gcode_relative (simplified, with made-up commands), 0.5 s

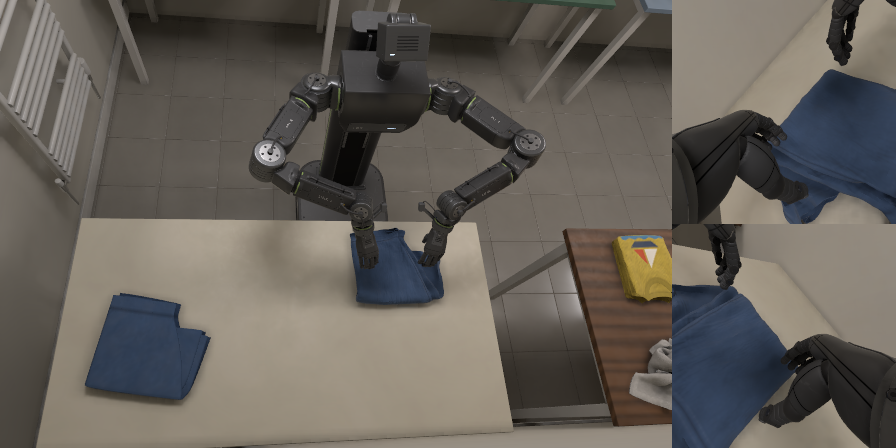R 536 -51 117, -7 4 -100, 96 28 -6, 60, tips 12 3 104, 18 75 105, 3 76 105, -10 76 103, -23 76 91. L 534 130 117, -7 -4 -100, -96 26 6, 60, tips 12 -3 104, 18 -75 105, 3 -76 105, -11 -76 102, -23 -77 91. Base. Camera 1014 -350 1445, -40 14 -91, 7 99 12

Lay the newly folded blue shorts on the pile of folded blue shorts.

T1 G91 G1 X69.2 Y10.8 Z-21.3 A-0.8 B1.9 C-3.3 S59.8
T1 M100 (little) 0.2 2.1 0.2
T2 G91 G1 X71.5 Y1.9 Z-22.3 A0.0 B1.8 C3.3 S59.8
